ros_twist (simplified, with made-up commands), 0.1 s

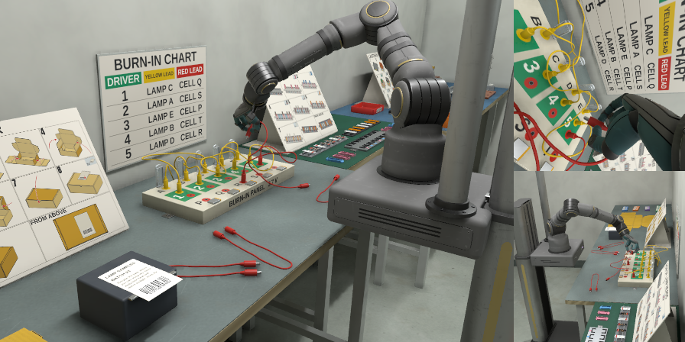R 533 -71 153, -8 -50 -86, 99 -12 -3, 0, tips 14 32 90, 15 51 91, 5 38 52. Base. Camera -213 1069 499, 51 -80 -32, -84 -54 2

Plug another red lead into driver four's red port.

twist: {linear: {x: 0.026, y: -0.007, z: -0.067}, angular: {x: -0.40, y: -0.03, z: 0.62}}
gripper: {position: 0.000}
thumb: {thumb_x: 0.000, thumb_y: 0.000, thumb_z: 0.000}
index: {index_x: 0.000, index_y: 0.000, index_z: 0.000}
middle: {middle_x: 0.000, middle_y: 0.000, middle_z: 0.000}
cmd_vel: {linear: {x: 0.000, y: 0.000}, angular: {z: 0.00}}
